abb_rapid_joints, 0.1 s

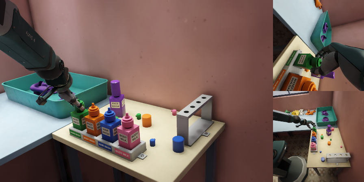R joints -36 8 118 7 -45, 505 305 918, 49 -17 -85, 33 94 0, 39, tips 15 20 125, 24 74 126, 6 74 125. Torso joints 469. Base. Camera 7 -395 1269, 71 61 -35, 63 -78 -7
MoveAbsJ [-35.9,8.0,118.3,6.5,-45.3], vmax, fine, tool0;
g_MoveTo 39.3;
Set_thumb [15.0,19.5,124.7];
Set_index [24.1,74.1,125.8];
Set_middle [6.3,73.6,125.0];
Set_torso [469.3];
Set_base [0.0,0.0,0.0];

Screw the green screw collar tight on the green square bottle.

MoveAbsJ [-36.1,7.8,119.0,5.3,-47.2], vmax, fine, tool0;
g_MoveTo 38.8;
Set_thumb [14.8,19.7,124.6];
Set_index [24.0,74.2,125.8];
Set_base [0.1,0.0,0.0];
